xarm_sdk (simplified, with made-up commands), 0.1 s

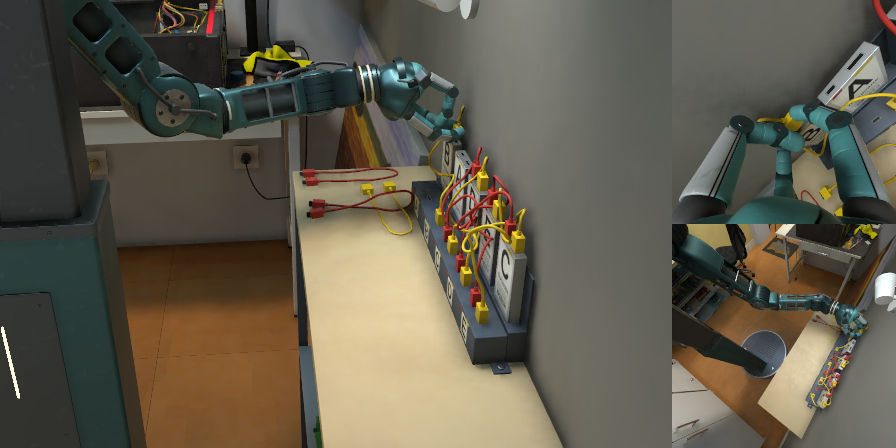R 286 -623 180, -2 -85 -53, -2 53 -85, 16, tips 0 15 119, 14 8 151, -15 9 151. Base. Camera -957 -283 688, 87 -10 -48, -11 -99 0
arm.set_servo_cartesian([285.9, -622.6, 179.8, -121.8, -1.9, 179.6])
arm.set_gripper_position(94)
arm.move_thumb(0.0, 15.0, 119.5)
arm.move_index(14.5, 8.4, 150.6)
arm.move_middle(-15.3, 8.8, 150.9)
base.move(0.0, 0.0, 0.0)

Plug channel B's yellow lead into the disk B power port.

arm.set_servo_cartesian([285.2, -619.3, 166.7, -122.7, -2.1, 179.7])
arm.set_gripper_position(7)
arm.move_thumb(0.0, 15.2, 119.3)
arm.move_index(-6.3, -3.9, 137.9)
arm.move_middle(6.0, -3.8, 137.7)
base.move(0.1, 0.0, 0.0)
